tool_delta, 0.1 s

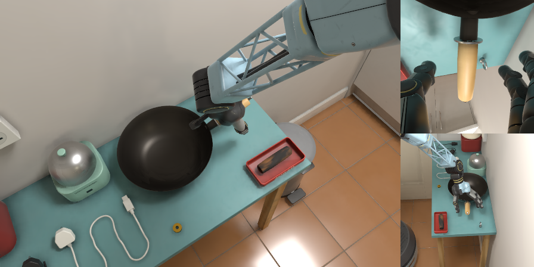R 31 786 525, 15 90 41, -52 -29 81, 108, tips 0 -66 183, 30 90 178, 0 65 185, -30 91 178. Base. Camera 894, -6 86 50, 100 7 0

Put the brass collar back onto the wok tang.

R500500500500500500544t500475493i500527485m500524494r500525486 B500500500
